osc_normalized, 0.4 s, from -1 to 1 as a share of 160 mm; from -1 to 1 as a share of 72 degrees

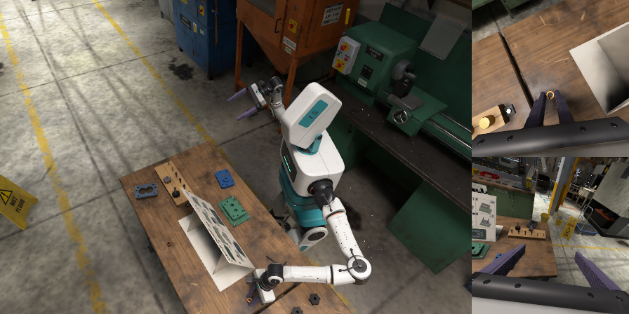R 331 -399 1217, 86 7 -51, 16 -98 14, 128. L 419 493 899, 31 2 -95, 7 -100 0, 24. Base. Camera 621 892 2310, -16 -65 -75, -98 19 4

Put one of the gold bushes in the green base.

[0.000, 0.000, 0.000, 0.000, 0.000, 0.000, -1.00, 0.000, -0.001, 0.092, 0.000, 0.000, 0.000, 0.85, 0.000, 0.000, 0.000]
